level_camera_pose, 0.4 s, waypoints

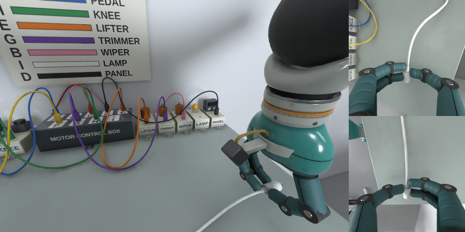R 149 210 156, 12 99 8, -34 -3 94, 7, tips 0 -13 129, 12 10 130, -12 12 131. L -468 200 10, 5 90 42, 35 38 -86, 6, tips 0 13 128, 12 -8 130, -12 -12 131. Base. Head -7 25. Camera 1063, 0 42 91, 100 0 0
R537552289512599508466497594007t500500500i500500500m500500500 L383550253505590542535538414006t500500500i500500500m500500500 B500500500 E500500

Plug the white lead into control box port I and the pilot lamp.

R535546294506599510466492594000t500511494i500491495m500489494 L393545263524569569550552431000t500483489i500514492m500515492 E501500
